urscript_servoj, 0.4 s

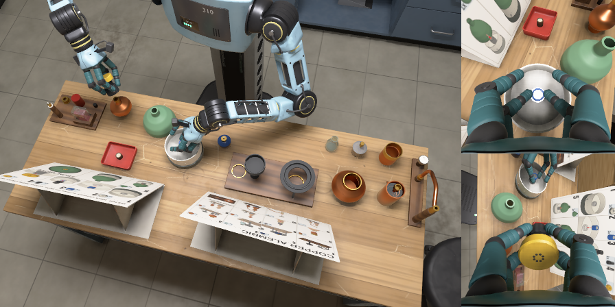R joints 85 83 -70 133 -75 67 -150, 408 -183 260, 29 49 -82, 87 22 44, 17, tips 19 -16 130, 19 17 130, -19 17 130, -19 -16 131. L joints 14 29 -30 125 46 -76 78, 434 38 97, 34 -58 -74, -87 -50 0, 42, tips 19 29 131, 19 -29 131, -19 -16 130, -19 17 130. Torso joints 635. Base. Camera 800 476 1214, -33 -21 -92, -43 90 -5
servoj([1.4755, 1.4400, -1.2189, 2.3163, -1.3138, 1.1620, -2.6107]) # right
rq_move(217) # right
set_thumb([0.019, -0.016, 0.130]) # right
set_index([0.019, 0.017, 0.130]) # right
set_middle([-0.019, 0.017, 0.130]) # right
set_ring([-0.019, -0.016, 0.131]) # right
servoj([0.2457, 0.5133, -0.5320, 2.1881, 0.8029, -1.3345, 1.3590]) # left
rq_move(160) # left
set_thumb([0.019, 0.029, 0.131]) # left
set_index([0.019, -0.029, 0.131]) # left
set_middle([-0.019, -0.016, 0.130]) # left
set_ring([-0.019, 0.017, 0.130]) # left
set_torso([0.635])
set_base([0.000, 0.000, 0.0000])

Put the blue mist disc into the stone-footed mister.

rq_move(250) # right
set_thumb([0.018, -0.006, 0.126]) # right
set_index([0.024, 0.001, 0.123]) # right
set_middle([-0.014, -0.001, 0.123]) # right
set_ring([-0.014, 0.002, 0.123]) # right
servoj([0.2289, 0.5162, -0.5373, 2.1723, 0.7944, -1.3083, 1.3424]) # left
rq_move(158) # left
set_index([0.019, -0.030, 0.131]) # left
set_middle([-0.019, -0.006, 0.126]) # left
set_ring([-0.019, 0.006, 0.126]) # left
set_base([0.000, 0.000, -0.0001])
